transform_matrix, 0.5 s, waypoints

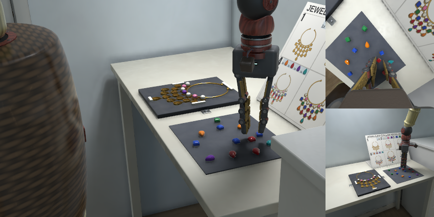R 602 13 831, 0 0 -100, 67 -74 0, 22. Camera 57 -674 1246, 39 83 -39, 89 -44 -6
matrix: 0.739 0.674 0.004 0.602 0.674 -0.739 0.003 0.013 0.005 0.001 -1.000 0.831; gripper: 0.022

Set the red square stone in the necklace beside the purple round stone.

matrix: 0.726 0.687 0.004 0.601 0.687 -0.726 -0.002 0.015 0.001 0.004 -1.000 0.807
